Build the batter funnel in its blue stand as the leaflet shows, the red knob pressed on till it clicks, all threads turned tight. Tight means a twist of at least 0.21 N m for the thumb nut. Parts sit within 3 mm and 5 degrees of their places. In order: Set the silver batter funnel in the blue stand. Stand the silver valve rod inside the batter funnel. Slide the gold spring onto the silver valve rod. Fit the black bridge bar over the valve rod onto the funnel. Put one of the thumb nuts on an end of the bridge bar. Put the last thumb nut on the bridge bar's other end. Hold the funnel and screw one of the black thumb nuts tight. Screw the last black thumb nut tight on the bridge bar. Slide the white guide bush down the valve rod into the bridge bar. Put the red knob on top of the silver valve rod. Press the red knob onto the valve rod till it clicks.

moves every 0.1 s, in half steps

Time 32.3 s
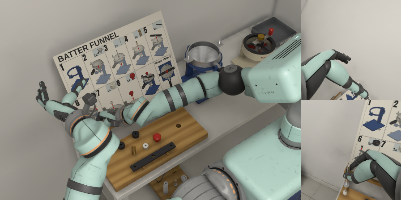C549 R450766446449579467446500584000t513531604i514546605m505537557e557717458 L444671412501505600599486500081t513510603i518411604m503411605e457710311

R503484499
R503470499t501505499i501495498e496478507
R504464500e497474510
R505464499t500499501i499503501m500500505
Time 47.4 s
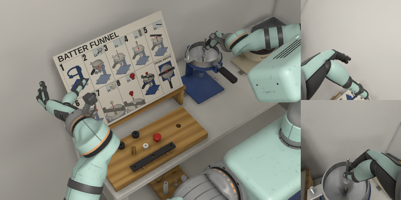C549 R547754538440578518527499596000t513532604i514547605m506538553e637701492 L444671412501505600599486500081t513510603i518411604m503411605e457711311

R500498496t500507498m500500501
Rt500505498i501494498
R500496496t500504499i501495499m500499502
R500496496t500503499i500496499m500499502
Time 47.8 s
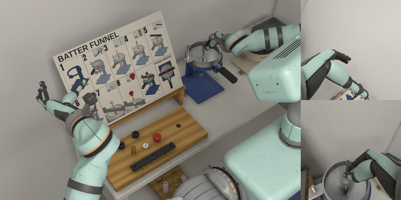C549 R546754537440578518527499596000t513532604i514547606m506537554e637702492 L444671412501505600599486500081t513510603i518411604m503411605e457711311

R500498496t500502499i500497499m500499503
Rm500500503
Ri500498499m500500503
Rm500500503
Rt501505499i501495499
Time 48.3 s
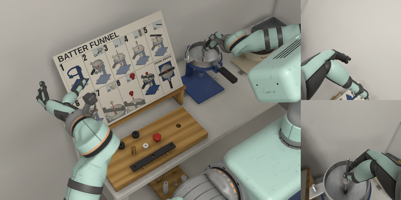C549 R546754537440578518527499596000t513532604i513547606m506537559e636702492 L444671412501505600599486500081t513510603i518411604m503411605e457711311

Rt501508498i501492497m500500499
Ri502491497m500500497
Rt501507498i501493497
Rt501505498i501495498m500500498
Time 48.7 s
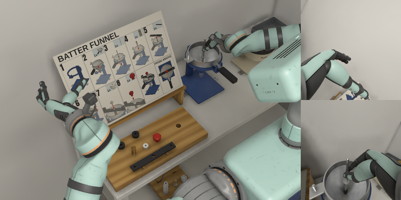C549 R546754537440578518527499596000t513532604i514546605m506537556e636702492 L444671412501505600599486500081t513510603i518411604m503411605e457711311

Rt500504499i500496499
R502496501i500497499m500500501
Rt501506498i501494498
R502496501t501505499i501494498
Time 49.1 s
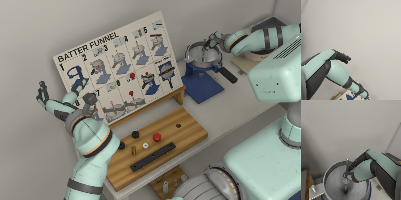C549 R546754537440578518527499596000t513532604i514546605m506537557e636702492 L444671412501505600599486500081t513510603i518411604m503411605e457711311

Rt501504499i501496499
R503496499t500503499
R504498500i500497499m500500501
Rt500502499
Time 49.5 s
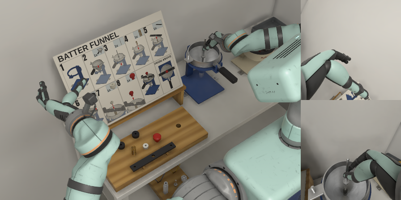C549 R546754537440578518527499596000t513532604i513547606m506537557e637702492 L444671412501505600599486500081t513510603i518411604m503411605e457711311

R502496501i500498499m500500502
hold
Rt501504499i501497499
Rt501507498i501493498
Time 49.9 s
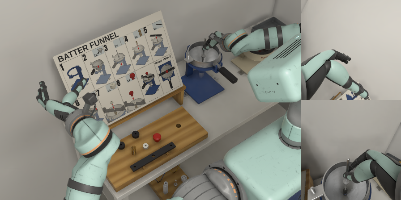C549 R546754538440578518527499596000t513532604i514547605m506537559e636702492 L444671412501505600599486500081t513510603i518411604m503411605e457711311

Rt501509498i501491497m500500497
Ri501491497
Rt500507498i501492497
Rt500505498i501494498m500500498
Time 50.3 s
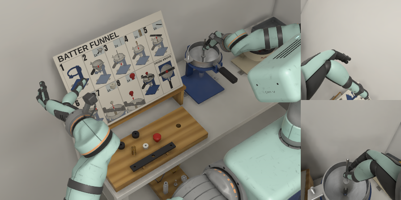C549 R546754538440578518527499596000t513532605i514546605m506537556e636702492 L444671412501505600599486500081t513510603i518411604m503411605e457711311

Rt501504499i501496499
R504498498t501503499m499500500
Ri501497499m500500502
Rt500503499i500497499
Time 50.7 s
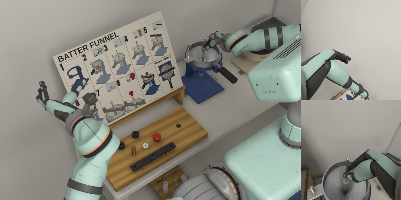C549 R547754538440578518527499596000t513532605i514547606m505537557e637702492 L444671412501505600599486500081t513510603i518411604m503411605e457711311

R503498499t500502499i500498499m500500503
R503500499
R503502499m500500502
R503504499t500504499i500496499
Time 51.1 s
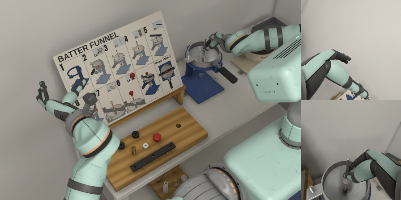C549 R547755538440578518527499596000t513531604i514547605m505537559e637702492 L444671412501505600599486500081t513510603i518411604m503411605e457711311

R501504498t501508498i501492498m500500499
Rt501509497i502491497m500500497
Rt501508498i501492497
Rt501506499i501494498m500500497
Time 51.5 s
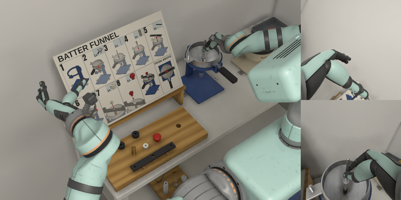C549 R547756538440578518527499596000t513532604i514546605m506537557e637703492 L444671412501505600599486500081t513510603i518411604m503411605e457711311

Rt500504499i500496499
Rt500503499i500497499m499500500
R503504499m500500502
R503510499t501502499i501497499m500500503
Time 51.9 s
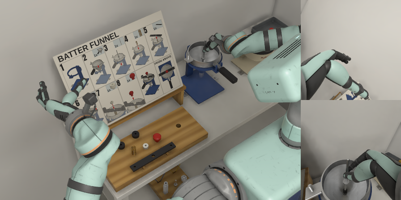C549 R547757538440578518527499596000t513531605i513547606m505537557e636703492 L444671412501505600599486500081t513510603i518411604m503411605e457711311

R501512498
R501510498i500498499m500500502
Rm500500502
Rt500502500
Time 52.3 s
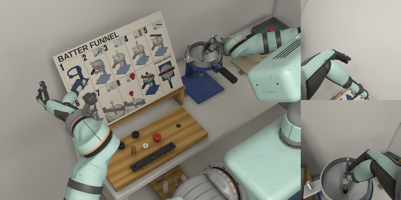C549 R547759538440578518527499596000t513531604i513547605m505537559e636705491 L444671412501505600599486500081t513510603i518411604m503411605e457711311

Rt500504499i501496499
Rt500508498i501492498m500500499
Rt501506498i501494498m500500498
Rt500501499i500498499m500500499
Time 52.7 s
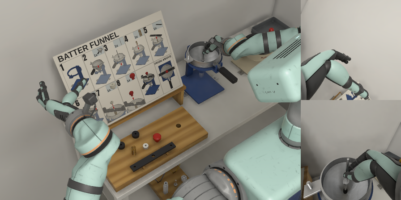C549 R547759538440578518527499596000t513532605i514546606m505537559e636705491 L444671412501505600599486500081t513510603i518411604m503411605e457711311

Rt500499500i500501500m500500501
Rt500498500i500502500
Rt501497500i500503500
Rt500497500i499503500
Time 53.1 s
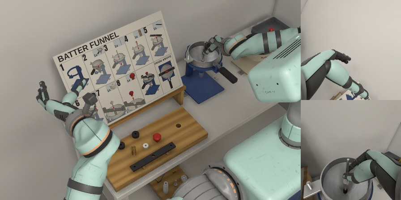C549 R547759538440578518527499596001t513529605i514549605m505537560e636705491 L444671412501505600599486500081t513510603i518411604m503411605e457711311

Rt500495500i499505500
Rm500500501
Rt500498500m500500502
hold
R504494498t500499500i500502500
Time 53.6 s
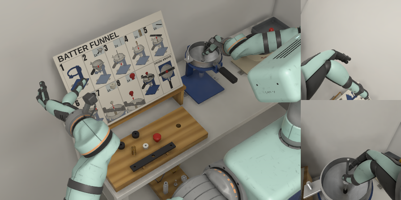C549 R547759538440578518527499596007t513525605i513553605m505537562e636705491 L444671412501505600599486500081t513510603i518411604m503411605e457711311

R512476495
R522456490t500498500i500502500e523466497
R524450475500496500500t500494500i500506500
R519456456500492500500
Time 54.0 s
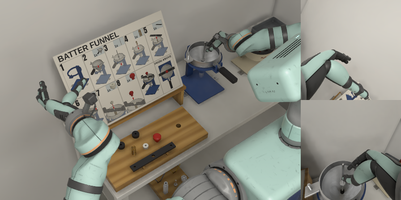C549 R550751535440578517526499596010t513523605i513555605m505537562e641699491 L444671412501505600599486500081t513510603i518411604m503411605e457711311

R498474432500488500500
R476494414499486497500
R458510413499480497500
R448520419499474497500e467520509
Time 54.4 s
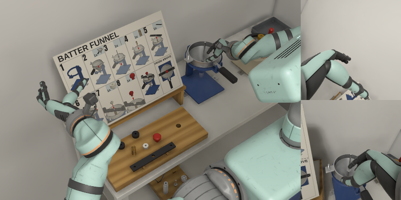C549 R546750518439579510515499599016t513519605i513559605m505537562e641699491 L444671412501505600599486500081t513510603i518411604m503411605e457711311

R443526423499474497500e457524510
R441528423499476497500e450532510
R439528422498478499500e449548505
R439528425500478500500e445558498
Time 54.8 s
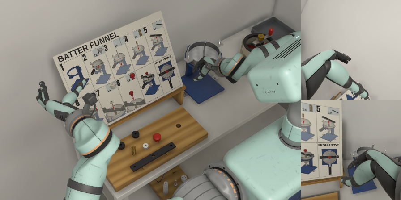C549 R532756500440580499497499600016t513519605i513559605m505537562e631707492 L444671412501505600599486500081t513510603i518411604m503411605e457711311

R439528425501478498500
R439530422501478498500
R438528424498480499500
R439528425498480499500e433532488
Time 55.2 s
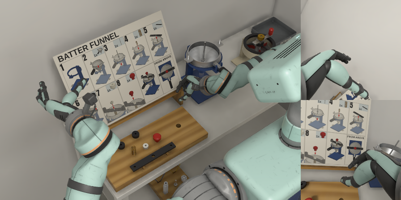C549 R518763483442581489480499598016t513519605i513560605m505537562e617718491 L444671412501505600599486500081t513510603i518411604m503411605e457711311

R439528425500478500500e432526486
R439528425500478500500e432526481
R441528423499478497500e430526477
R441528423499478497500e430522473
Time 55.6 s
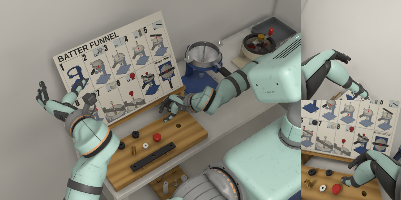C549 R504771466446582480464500593016t513519605i513560605m505537562e601724487 L444671412501505600599486500081t513510603i518411604m503411605e457711311

R443528432501478498500e436516472
R446528438500478500500e440512472
R451536448500486500500
R457542463
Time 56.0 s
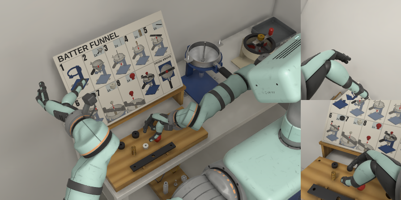C549 R491779452451583473451500587016t513519605i513560605m505537562e588728480 L444671412501505600599486500081t513510603i518411604m503411605e457711311

R466536478
R480526491499500502500
R494514499
hold
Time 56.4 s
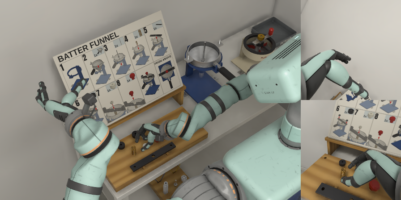C549 R485785449451582472451500587016t513519605i513560605m505537562e583732475 L444671412501505600599486500081t513510603i518411604m503411605e457710311

hold
hold
R503496499
hold
R496502502
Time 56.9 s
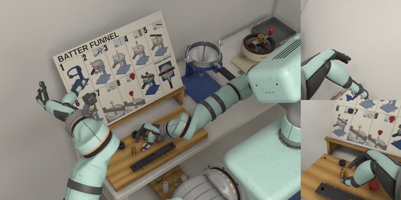C549 R485785449450582472451500587016t513519605i513560605m505537562e583732475 L444671412501505600599486500081t513510603i518411604m503411605e457710311

R489512507
R484520507e481498489
R484522504e480500486
R486518501
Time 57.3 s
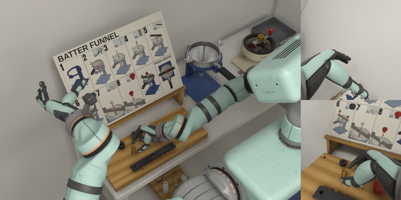C549 R482790450450582472451500587016t513519605i513560605m505537562e580732472 L444671412501505600599486500081t513510603i518411604m503411605e457710311

R490514497
R495508497
hold
hold
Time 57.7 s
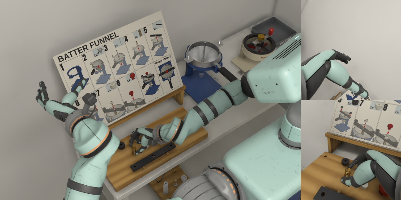C549 R480792450450582472451500587016t513519605i513560605m505537562e578734470 L444671412501505600599486500081t513510603i518411604m503411605e457710311

Rt500503500i500497500
Rt500506500i500491500
Ri500494500
Rt500505500i500494500
Rt500504500i500496500
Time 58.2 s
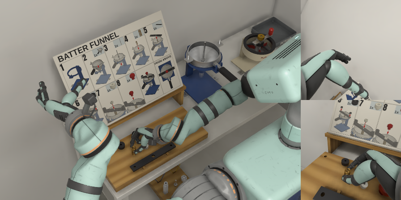C549 R480792450450582472451500587007t513525605i513553606m505537562e578734470 L444671412501505600599486500081t513510603i518411604m503411605e457710311

Rt500504500
Rt500501499i500497499
Rt500505498i501493497m500500499
Rt500506498m500500497
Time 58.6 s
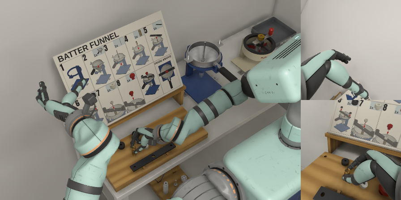C549 R480792450450582472451500587005t513526604i513550605m505537562e578734470 L444671412501505600599486500081t513510603i518411604m503411605e457710311

Rt501507498i501493498
Ri501494499m500500497
Rm500500497
hold
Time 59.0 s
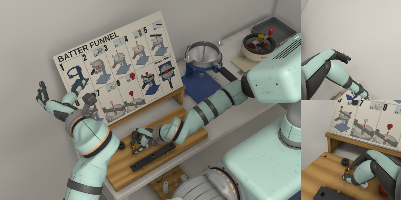C549 R480792450450582472451500587004t513526604i513550605m505537558e578734470 L444671412501505600599486500081t513510603i518411604m503411605e457710311

R503494499
R503476499m500500497
R503458502
R510454511500502500500
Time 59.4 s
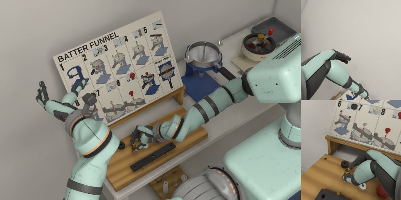C549 R480788450450582472451500587004t513526604i513550606m506537555e578732472 L444671412501505600599486500081t513510603i518411604m503411605e457710311

R523454525500506500500e517476526
R539454544500512500500e533476535
R553454564500518500500e547478542
R560454572500520500500e555478541
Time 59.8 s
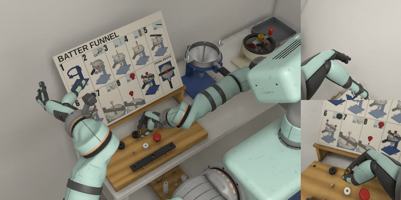C549 R487778460448582477459500591004t513526604i513550606m506537554e586727479 L444671412501505600599486500081t513510603i518411604m503411605e457710311

R561450575500520500500e558474539
R561450578500520500500e559470534
R561452578500522500500e558468532
R562452576500522500500e558466527
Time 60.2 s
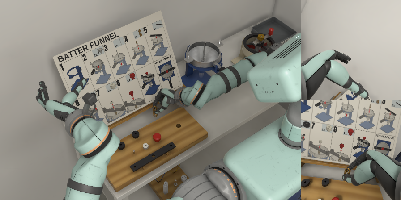C549 R501768477445582485474500597004t513527604i513550606m506537554e599721488 L444671412501505600599486500081t513510603i518411604m503411605e457711311

R561452575500520500500e556464523
R561450575500520500500e558464520
R561450575500522500500e555464516
R561450575500522500500e553460512
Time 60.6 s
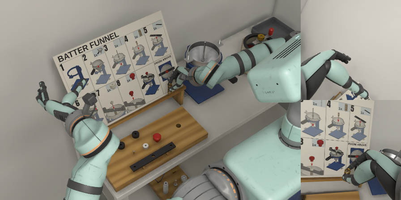C549 R514757494443582494490500599004t513527604i513550606m506537554e613712492 L444671412501505600599486500081t513510603i518411604m503411605e457711311

R561452575500520500500e552460510
R561452575500520500500e552460507
R561450575500520500500e549462503
R561450578500522500500e547462499
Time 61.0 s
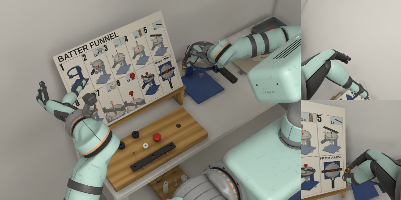C549 R527747512443582503505500600004t513527604i513550606m506537554e625703494 L444671412501505600599486500081t513510603i518411604m503411605e457711311

R561452575500522500500e540464498
R559452574500520500500e537466496
R558454571500520500500e535470495
R550462562502518501500
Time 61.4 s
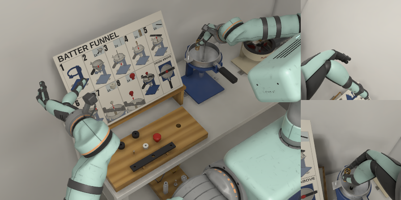C549 R540737529444582511521501598004t513527604i513550606m506537554e634696493 L444671412501505600599486500081t513510603i518411604m503411605e457711311

R541480549501514498500
R530498536
R519514523
R510512511
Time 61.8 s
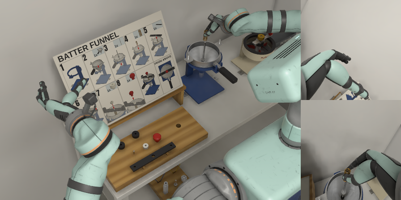C549 R546736538445582515527501596004t513527604i513550606m506537554e637695492 L444671412501505600599486500081t513510603i518411604m503411605e457711311

R504502500502500501500
hold
hold
hold
hold
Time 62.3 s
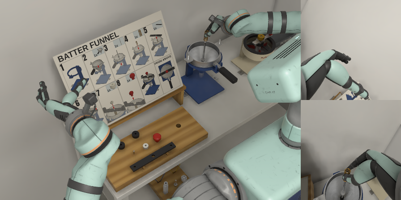C549 R547737538445582515527500596004t513527604i513550606m506537554e637695492 L444671412501505600599486500081t513510603i518411604m503411605e457711311

R500510500
R498520499
R501526498
R503532499
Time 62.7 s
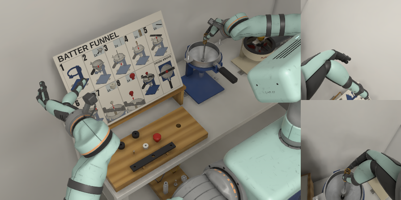C549 R546741538445582515527500596004t513527604i513550606m506537554e637698492 L444671412501505600599486500081t513510603i518411604m503411605e457711311

R501548498
R502562497
R504562498e492530498
R503556499e492526498
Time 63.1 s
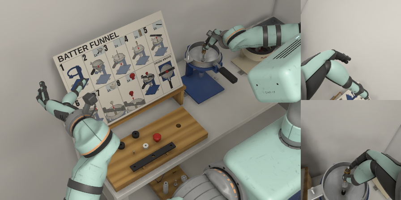C549 R546754538445582515527500596004t513527604i513550606m506537554e635704492 L444671412501505600599486500081t513510603i518411604m503411605e457711311

R501542498e492524498
R501530498e494518499
R501512498t502506499
hold
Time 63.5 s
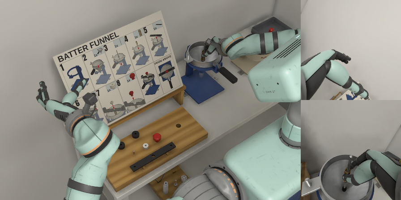C549 R546761538445582515527500596004t513526604i513550606m506537554e634708491 L444671412501505600599486500081t513510603i518411604m503411605e457711311

hold
hold
Rt500503499i500497499
Rt499500500i500499500
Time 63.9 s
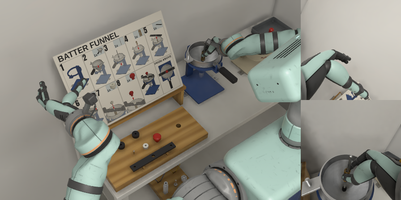C549 R546761538445582515527500596005t514526604i513550606m506537554e634708491 L444671412501505600599486500081t513510603i518411604m503411605e457711311

Rt500499500i500501500
Rt500498500i500502500
Rt500498500i500503500
Rt500497500i500503500
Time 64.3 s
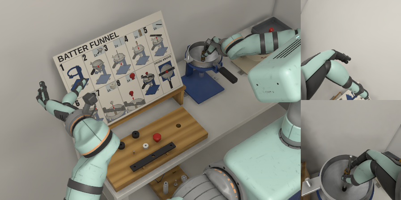C549 R546761538445582515527500596008t513524605i513552606m506537554e634708491 L444671412501505600599486500081t513510603i518411604m503411605e457711311

Rt500496500i500505500m500499502
Rt500498500m500498503
Rm500500506
Rt499500500m500500505
